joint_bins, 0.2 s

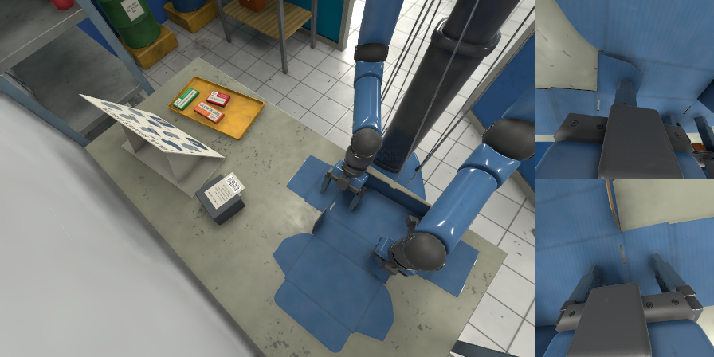R joints -25 -4 98 -12 -71 29, 476 -83 20, 44 -2 -90, -5 -100 0, 94. L joints -9 26 65 7 -90 7, 578 109 32, -1 -13 -99, -4 -99 13, 0. Torso joints 785. Base. Camera 791 -15 820, -28 -34 -90, -57 81 -13

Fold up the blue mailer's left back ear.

128 128 128 128 128 128 255 125 129 120 123 134 130 3 128 128 128 128
